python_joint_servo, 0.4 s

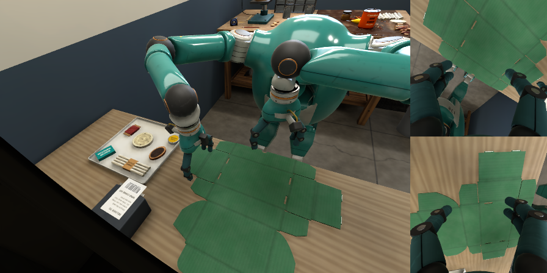R joints 120 63 -83 88 -74 91 50, 547 -187 117, -13 0 -99, -99 -1 13, 96, tips 0 -59 146, 12 55 147, -12 55 147. L joints 127 45 -71 101 -74 97 30, 441 8 178, -4 2 -100, 55 -83 -4, 96, tips 0 59 146, 12 -55 147, -12 -55 147. Torso joints 352. Base. Camera 869 47 576, -63 -39 -67, -46 88 -8
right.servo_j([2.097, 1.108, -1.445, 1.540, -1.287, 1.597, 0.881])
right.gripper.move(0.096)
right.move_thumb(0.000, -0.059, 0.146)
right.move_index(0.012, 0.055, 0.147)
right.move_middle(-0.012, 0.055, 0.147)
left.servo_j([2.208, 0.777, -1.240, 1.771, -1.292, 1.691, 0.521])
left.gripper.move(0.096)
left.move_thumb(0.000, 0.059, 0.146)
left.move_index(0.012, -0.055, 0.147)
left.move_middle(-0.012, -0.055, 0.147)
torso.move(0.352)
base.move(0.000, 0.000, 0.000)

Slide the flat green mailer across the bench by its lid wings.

right.servo_j([2.056, 1.082, -1.453, 1.498, -1.315, 1.557, 0.850])
right.gripper.move(0.079)
right.move_thumb(0.000, -0.051, 0.146)
right.move_index(0.012, 0.048, 0.147)
right.move_middle(-0.012, 0.048, 0.147)
left.servo_j([2.097, 0.862, -1.317, 1.645, -1.361, 1.632, 0.745])
left.gripper.move(0.080)
left.move_thumb(0.000, 0.050, 0.146)
left.move_index(0.012, -0.048, 0.147)
left.move_middle(-0.012, -0.048, 0.147)
